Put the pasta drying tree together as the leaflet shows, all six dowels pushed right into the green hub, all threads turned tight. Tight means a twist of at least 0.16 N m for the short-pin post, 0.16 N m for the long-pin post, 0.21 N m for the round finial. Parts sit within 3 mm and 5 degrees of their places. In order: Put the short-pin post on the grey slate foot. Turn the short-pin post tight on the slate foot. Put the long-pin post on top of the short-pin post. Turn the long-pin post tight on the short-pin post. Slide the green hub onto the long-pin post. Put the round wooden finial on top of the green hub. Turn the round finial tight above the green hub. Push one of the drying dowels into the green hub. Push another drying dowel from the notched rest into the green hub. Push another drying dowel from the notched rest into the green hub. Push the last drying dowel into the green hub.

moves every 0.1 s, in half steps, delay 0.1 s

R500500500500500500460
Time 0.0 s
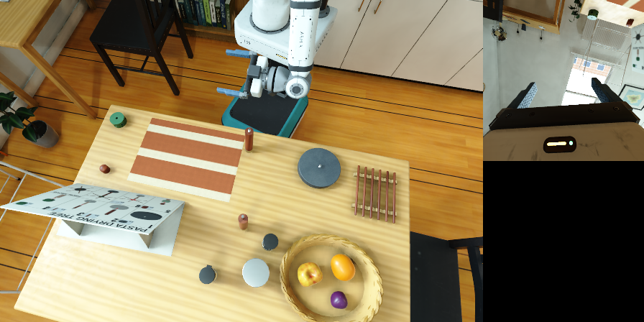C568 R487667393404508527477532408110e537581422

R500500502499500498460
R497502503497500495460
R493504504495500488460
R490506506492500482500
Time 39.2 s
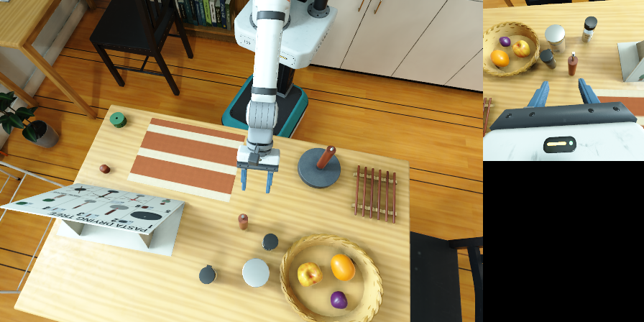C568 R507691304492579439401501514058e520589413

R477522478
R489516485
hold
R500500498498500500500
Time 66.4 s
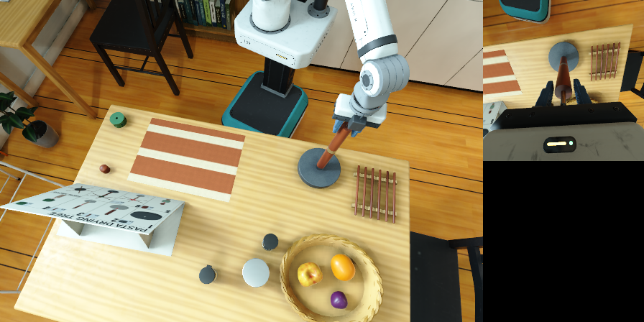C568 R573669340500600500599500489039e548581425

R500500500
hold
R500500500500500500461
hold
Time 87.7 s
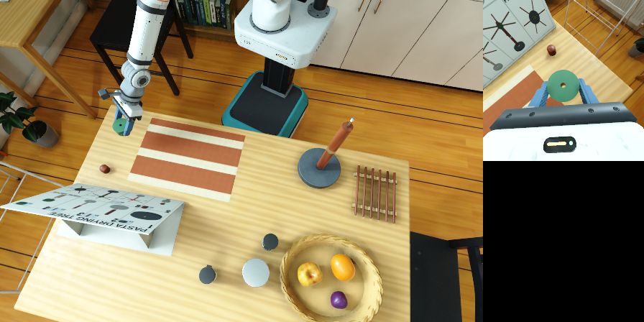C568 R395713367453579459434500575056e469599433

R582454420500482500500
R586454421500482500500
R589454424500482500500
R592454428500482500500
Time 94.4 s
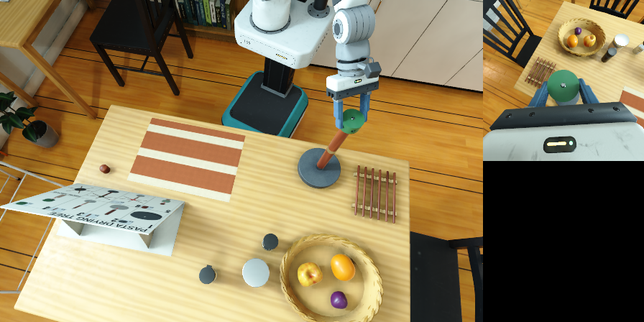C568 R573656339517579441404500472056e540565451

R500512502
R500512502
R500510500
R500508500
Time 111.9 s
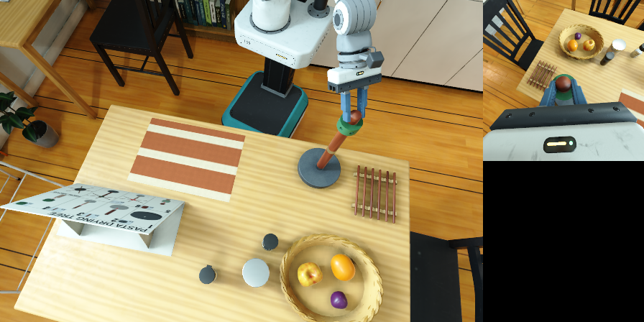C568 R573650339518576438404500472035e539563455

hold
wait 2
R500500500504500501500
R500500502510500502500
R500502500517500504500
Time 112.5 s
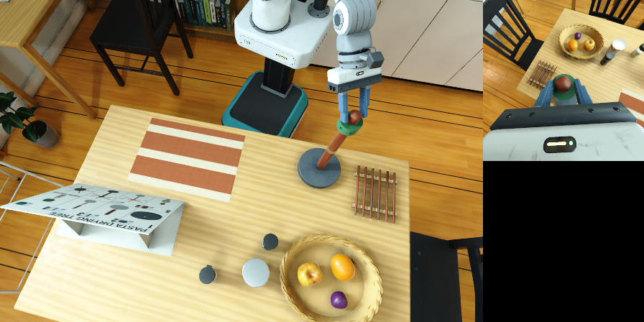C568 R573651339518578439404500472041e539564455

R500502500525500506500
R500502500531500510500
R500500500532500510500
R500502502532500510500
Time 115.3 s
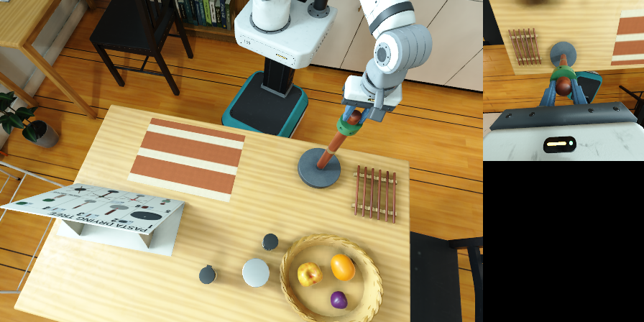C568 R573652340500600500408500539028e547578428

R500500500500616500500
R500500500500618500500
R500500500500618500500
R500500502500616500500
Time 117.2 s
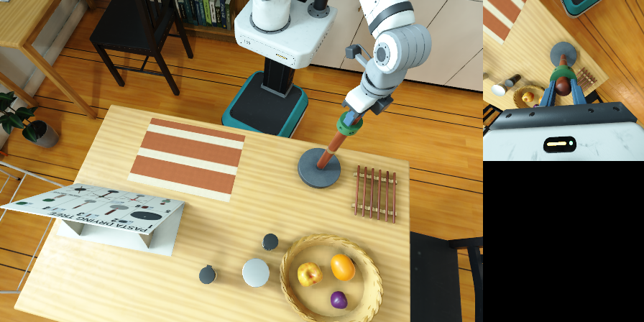C568 R573652340500600500582500557037e547578428

hold
hold
R500498500500476500500
R500498500500434500500
R500500500500398500500
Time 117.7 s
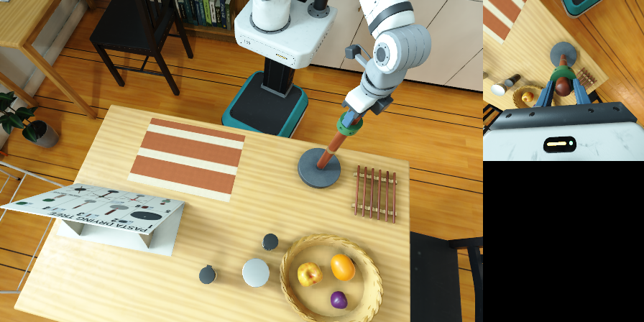C568 R573652340500600500576500565038e547578428

R500500500500384500500
R500500500500384500500
R500500500500384500500
R500500500500384500500
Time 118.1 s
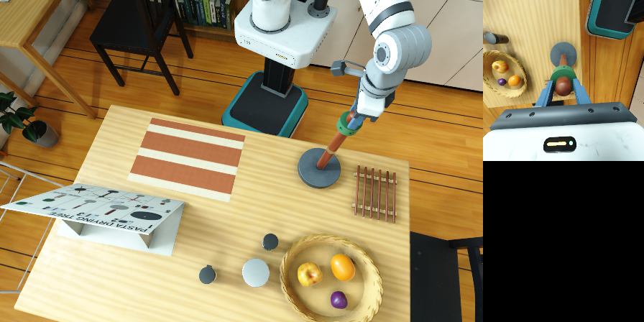C568 R573652340500600500508500600038e547578428

R500500500500382500500
R500500502500382500500
R500500502500384500500
R500498500500384500500
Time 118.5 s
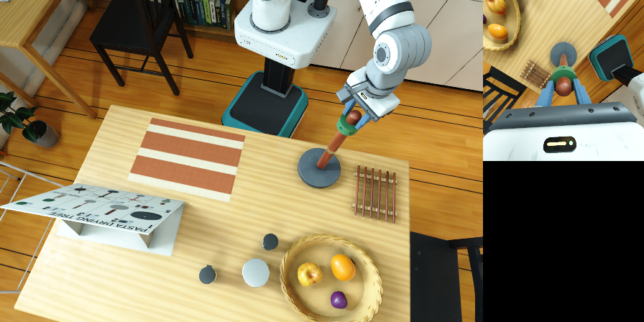C568 R573652340500600500433500575038e547578428

R500498500500384500500
R500500500500384500500
R500500500500384500500
R500500500500382500500
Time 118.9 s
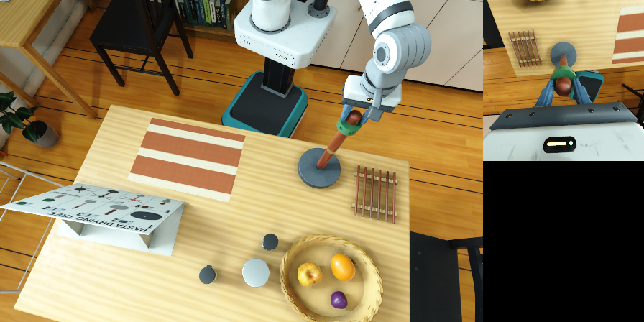C568 R573652340500600500400500504038e547578428

R500500500500382500500
R500500500500384500500
R500498500500384500500
R500500500500384500500
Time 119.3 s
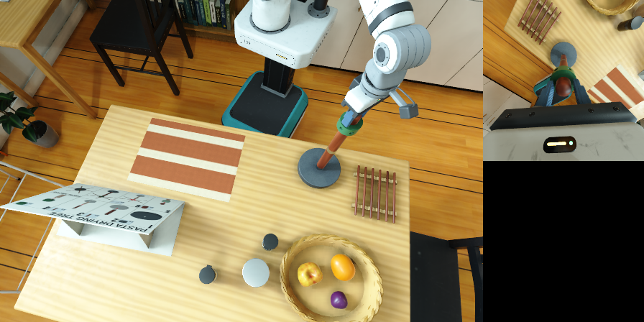C568 R573652340500600500428500431038e547578428

R500500502500382500500
R500500502500382500500
R500500500500384500500
R500500500500384500500
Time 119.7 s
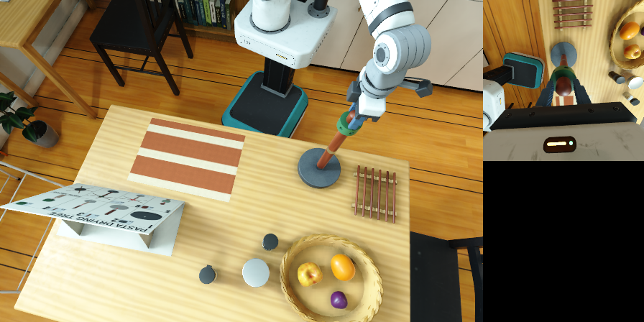C568 R573652340500600500501500400038e547578428

R500500500500384500500
R500498500498384500500
R500498500498384500500
R500500500500382500500
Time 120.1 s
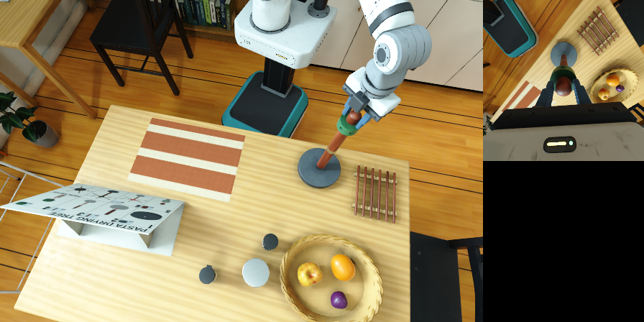C568 R573652340500600500572500431038e547578428

R500500500500382500500
R502500500500408500500
R500500502500450500500
hold
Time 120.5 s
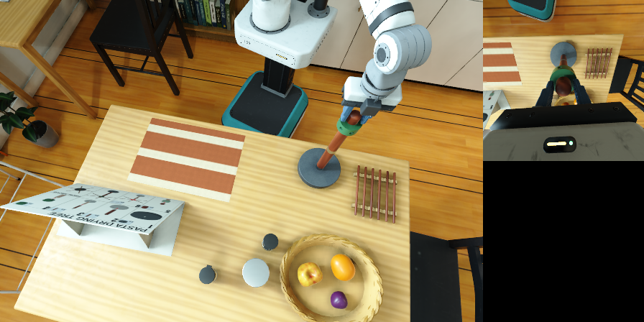C568 R573652340500600500600500494038e547578428

R500500500
R500498500500502500461
hold
hold
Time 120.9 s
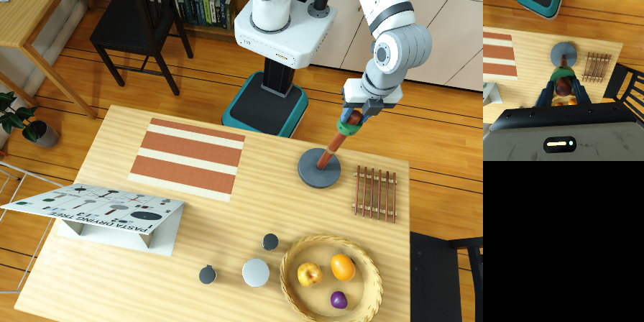C568 R573652340500600500600500496034e547578428

R500500500
hold
hold
R500500500500524500500
R500500500500566500500
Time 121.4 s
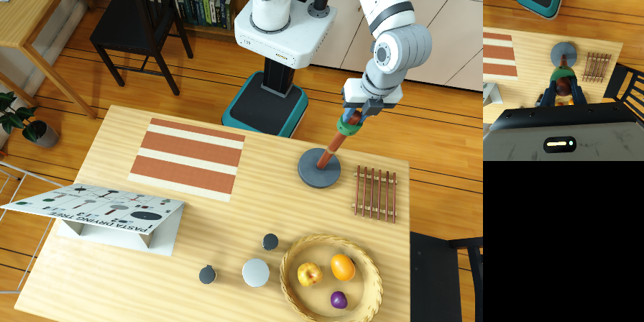C568 R573652340500600500600500495028e547578428

R500500500500602500500
R500500500500614500500
R500500500500616500500
R500500500500616500500
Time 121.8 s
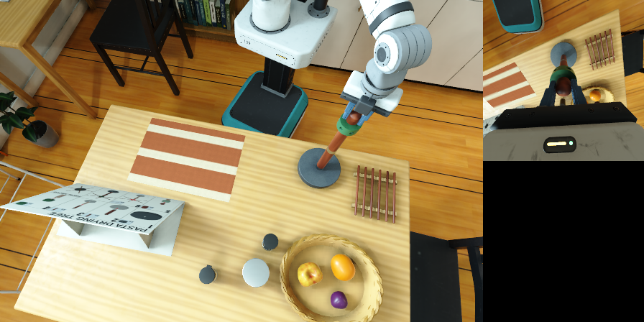C568 R573652340500600500575500434028e547578428

R500500500500618500500
R500500500500618500500
R500500500500618500500
R500500500500616500500
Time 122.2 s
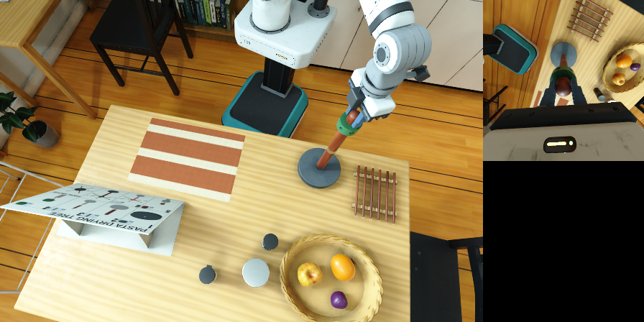C568 R573652340500600500504500400028e547578428

R500500500500616500500
R500500500500616500500
R500500500500616500500
R500500500500618500500
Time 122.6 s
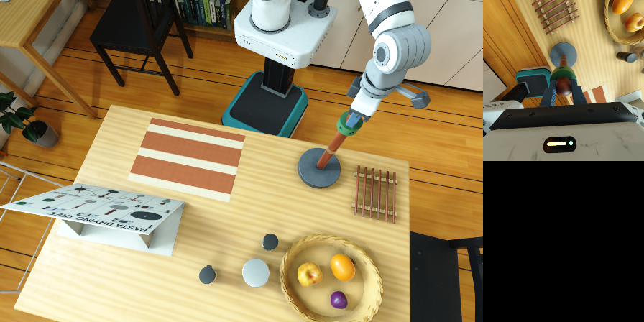C568 R573652340500600499431500428028e547578428

R500500500500618500500
R500500502500616500500
R500500502500616500500
R500500500502616500500
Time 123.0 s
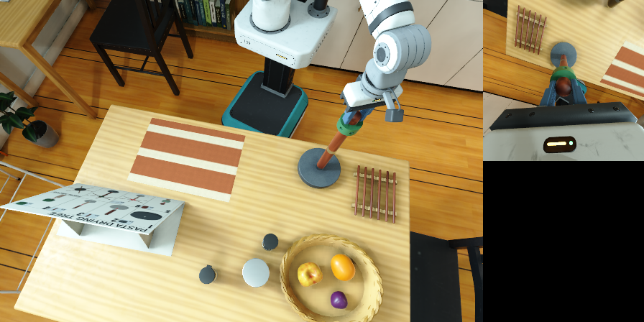C568 R573652340500600499400500500028e547578428

R500500500502618500500
R500500500500618500500
R500500502500618500500
R500500502500616500500
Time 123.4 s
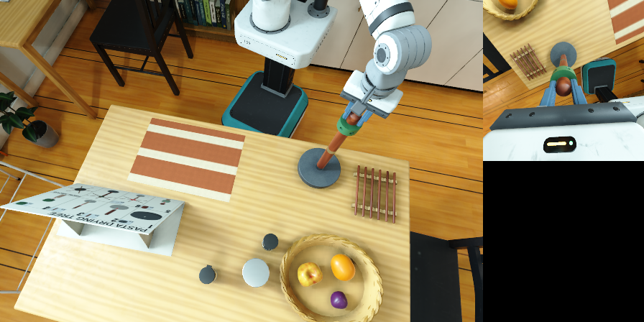C568 R573652340500600499431500572028e547578428

R500500500500616500500
R500500500500616500500
R500500500500618500500
R500500500500618500500
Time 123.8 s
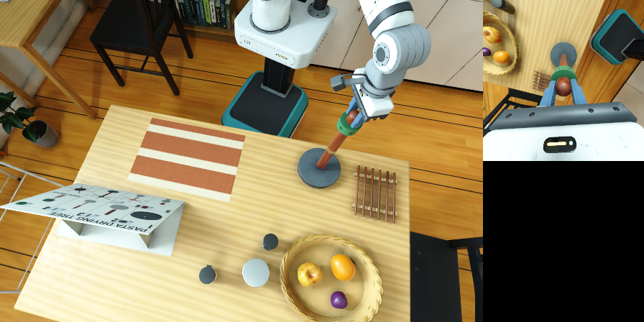C568 R573652340500600499504501600028e547578428

R500500500500616500500
R500500500500616500500
R500500500500592500500
R500500500500550500500
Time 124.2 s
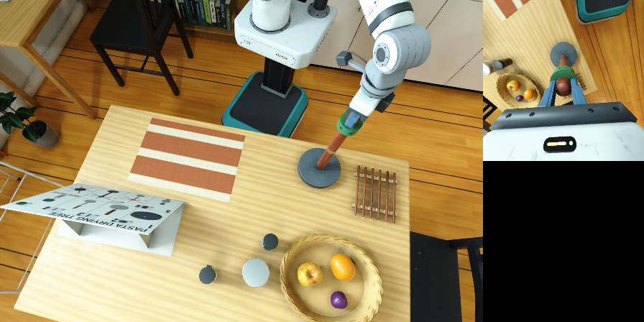C568 R573652340500600499574500567028e547578428

hold
R500500500500502500500
hold
R500500500500500500511
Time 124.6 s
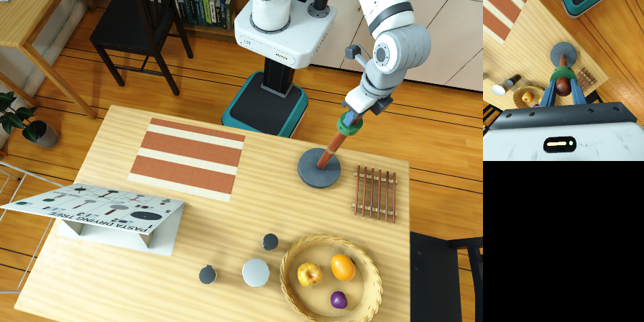C568 R573652340500600499582500557028e547578428

hold
hold
hold
R500500500500492500500
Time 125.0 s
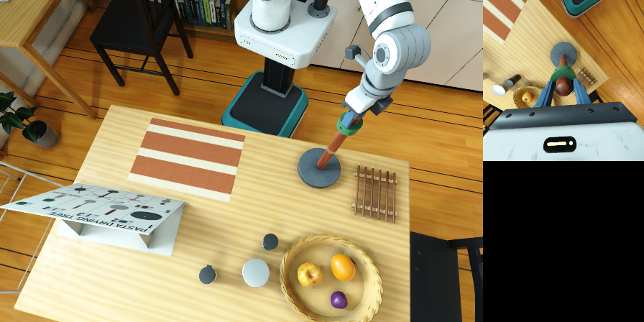C568 R573652340500600499582500557039e547578428

R500500500500456500500
R500500502500414500500
R500498502500390500500
R500498500500384500500
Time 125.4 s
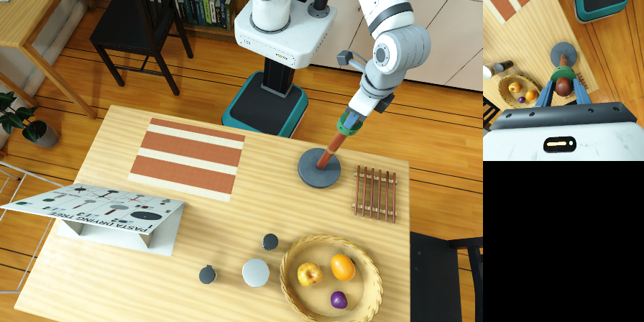C568 R573652340500600499546500589039e547578428

R500500500500384500500
R500500500500382500500
R500500500500382500500
R502498500500384500500
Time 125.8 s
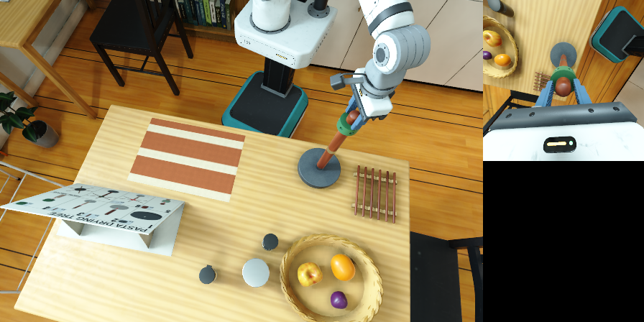C568 R573652340500600499468501595039e547578428

R502500500500384500500
R500500500500384500500
R500500500500382500500
R500500500500384500500
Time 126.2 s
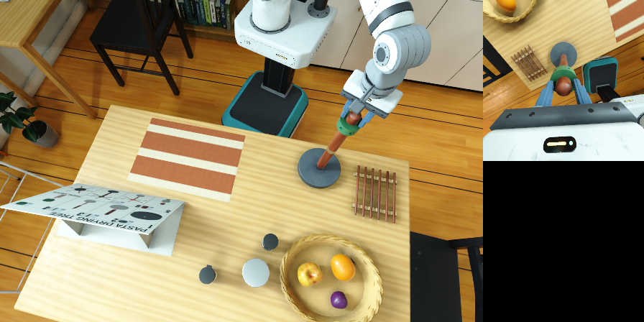C568 R573652340500600499410501543039e547578428

R500500500500384500500
R500500502500384500500
R500500502500382500500
R500498500500382500500
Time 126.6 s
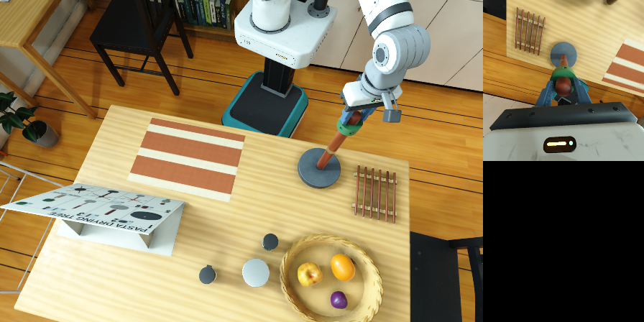C568 R573653340500600500407500464039e547578428

R500498500500384500500
R500500500500384500500
R500500500500384500500
R500500500500384500500
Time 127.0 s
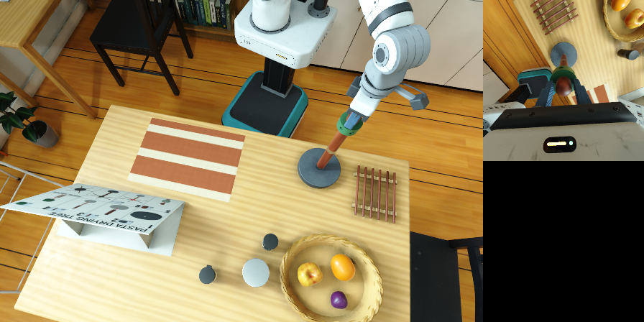C568 R573652340500600500461500408039e547578428

R500500500500384500500
R500500502500382500500
R500500500498382500500
R500500500498384500500
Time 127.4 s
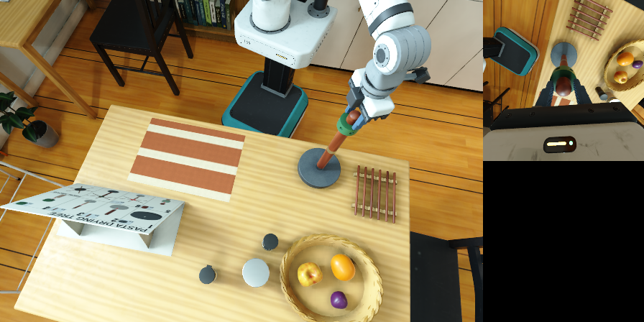C568 R573652340500600500540500408039e547578428

R500500500500384500500
R500498500500384500500
R500500500500384500500
R500500502500390500500
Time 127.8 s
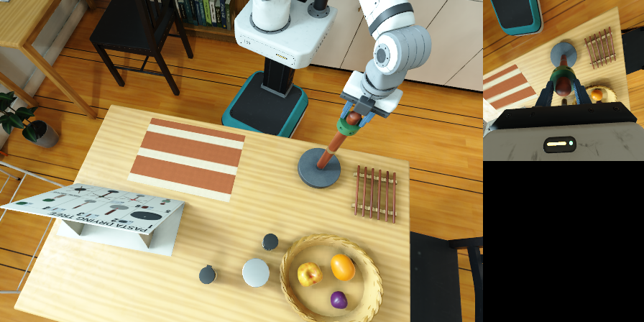C568 R573652340500600500593500464039e547578428

R500500500500428500500
R500498500500470500500
hold
R500500500500500500461
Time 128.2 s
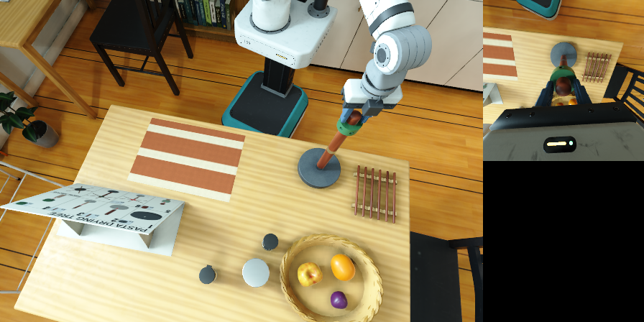C568 R573652340500600500600500496039e547578428

hold
R500500500
hold
R500500502500508500500
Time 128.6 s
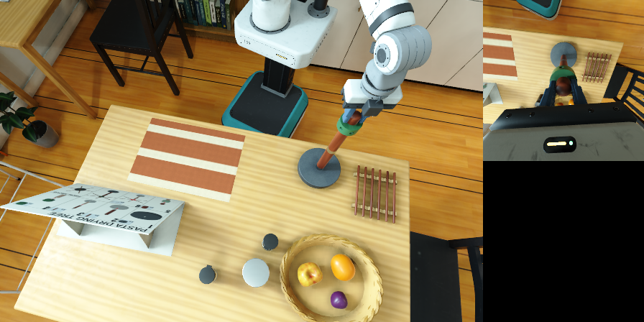C568 R573652340500600500600500496028e547578428

R500500500500544500500
R500500500500586500500
R500500500500612500500
R500500502500616500500
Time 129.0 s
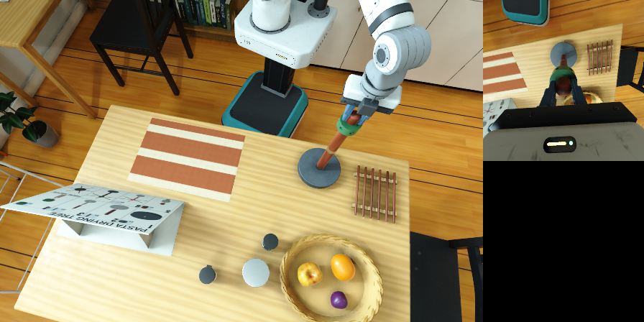C568 R573652340500600500586500450028e547578428

R500500500500616500500
R500500500500616500500
R500500500500618500500
R500500500500618500500
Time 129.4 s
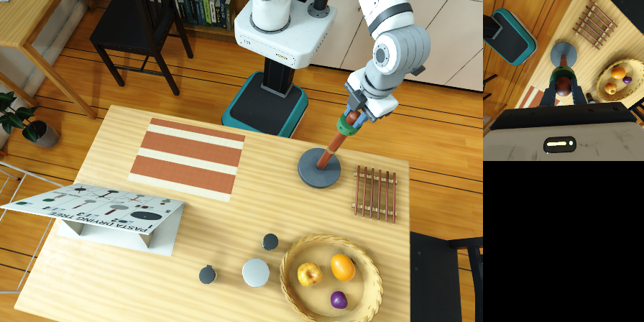C568 R573652340500600500524500403028e547578428

R500500500500616500500
R500500500500616500500
R500500500500616500500
R500500500500618500500
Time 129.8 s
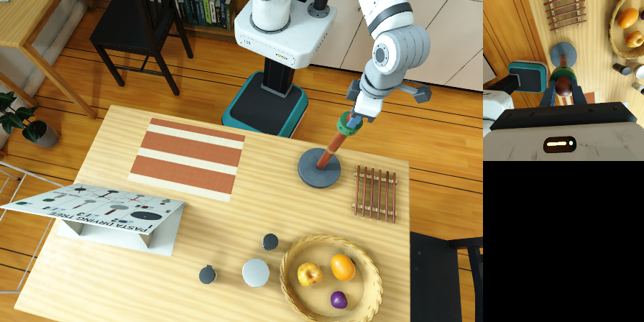C568 R573653340500600499447500415028e547578428

R500500500500618500500
R500500500500616500500
R500500500502616500500
R500500500502616500500
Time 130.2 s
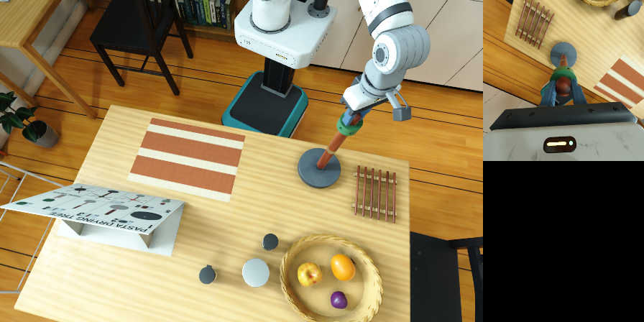C568 R573653340500600499402500480028e547578428

R500500500500618500500
R500500502500618500500
R500500500500618500500
R500500500500616500500
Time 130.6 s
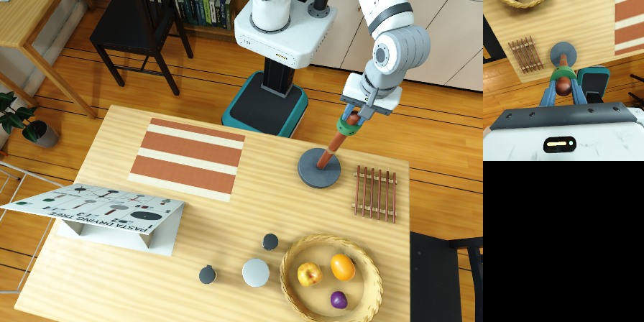C568 R573653340500600500418500557028e547578428

R500500500500616500500
R500500500500616500500
R500500500500616500500
R500500500500618500500
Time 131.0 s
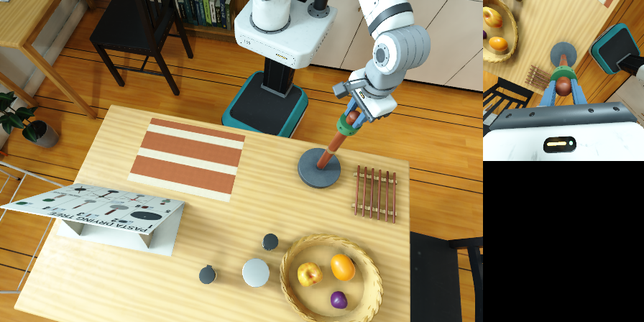C568 R573653340500600499484501599028e547578428

R500500502500618500500
R500500502500618500500
R500500500500616500500
R500500500502608500500
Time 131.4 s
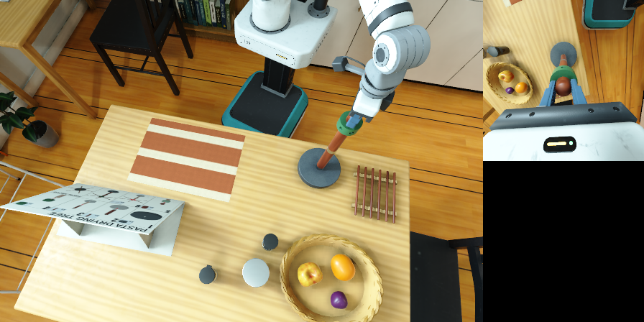C568 R573653340500600499560501580028e547578428

R500500500500572500500
R500500502500532500500
hold
hold
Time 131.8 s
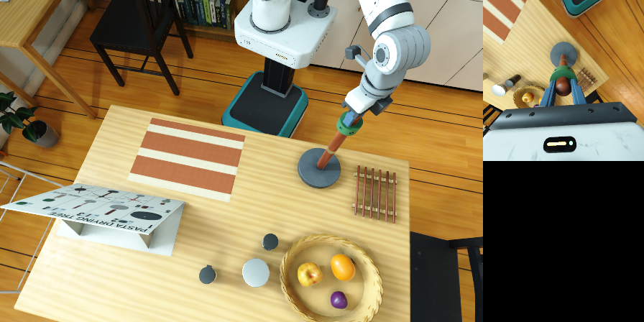C568 R573653340500600499583500556028e547578428

R500498500500498500510
hold
hold
hold
R500500500500494500500
